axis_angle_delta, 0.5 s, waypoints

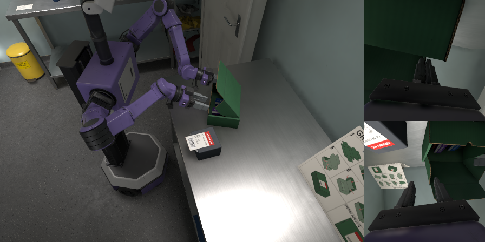R 537 -131 1089, 88 14 -45, -22 97 -13, 48. L 618 116 1005, 97 3 -25, -5 100 -5, 6. Base. Camera 567 -845 1891, -12 60 -80, 99 16 -2

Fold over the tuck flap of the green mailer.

right position: 0.4 2.2 8.2; rotation: -0.43 0.39 0.82 40.2; gripper: 4.7
left position: 0.0 0.0 0.0; rotation: 0.41 -0.58 0.70 0.2; gripper: 0.0
